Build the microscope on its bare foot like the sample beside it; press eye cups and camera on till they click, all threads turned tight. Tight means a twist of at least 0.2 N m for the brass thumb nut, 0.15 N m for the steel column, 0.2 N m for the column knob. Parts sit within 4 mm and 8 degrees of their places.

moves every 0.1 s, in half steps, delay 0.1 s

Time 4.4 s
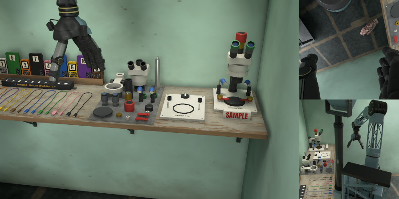C525 R440592507502600496559502581152t500408676i530590678m500590678r470590678e343458503

R504508489489498494500
R504508489489498494500
R504506489488496493500e497496520
R507504488488496491500e498496523
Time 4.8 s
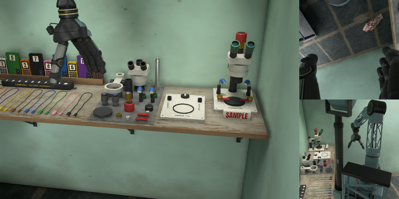C525 R441593505505599489558506581152t500408676i530590678m500590678r470590678e343457505

R508504490488494491500e496494522
R508504490488494491500e497494520
R508504490486492491500
R509504493487492489500
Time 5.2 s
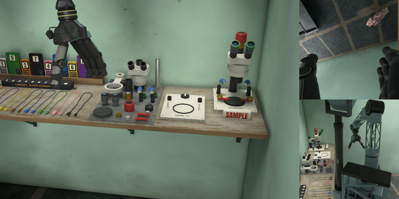C525 R443594502512597480555510583152t500408676i530590678m500590678r470590678e343456510

R508502495487492489500
R509502493488492487500
R510500497488490487500e490494526
R508500501488488487500e490494528
